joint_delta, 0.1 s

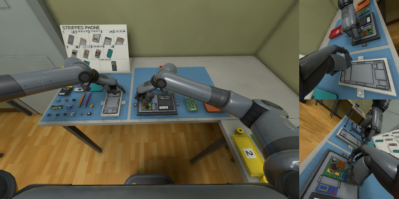R joints 52 42 -58 105 77 -57 -18, 526 29 826, -1 3 -100, 15 99 3, 5, tips 17 30 108, 25 60 110, 6 43 68, -13 40 59. L joints 62 82 -72 117 95 -42 -13, 542 202 861, -3 5 -100, -53 85 6, 0, tips 35 -77 95, 30 -110 121, 6 -40 65, -13 -38 59. Torso joints 589. Base. Head 0 52. Camera 125 0 1337, 62 0 -78, -1 -100 0

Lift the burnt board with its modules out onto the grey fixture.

R502502503503503497502495t503515494i499487492m500500498r500501498 L500500500501500500500500t500500500i500501500m500500501r500500500 B500500500 E500499
